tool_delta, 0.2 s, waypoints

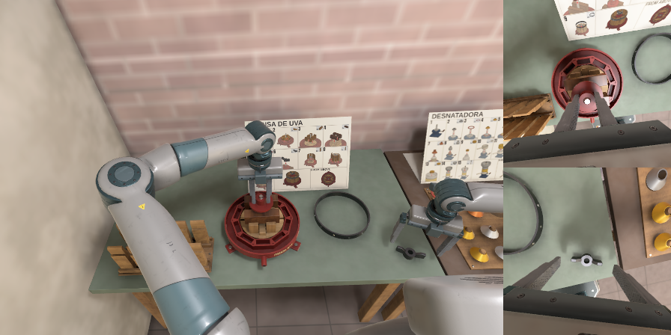R 498 854 460, 0 100 0, 93 0 -37, 128. L -3 726 569, 0 100 0, 100 0 2, 36. Base. Camera 925, -3 71 70, 100 5 0

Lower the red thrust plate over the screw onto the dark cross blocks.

R500500500 L500500506500500500490 B500500500
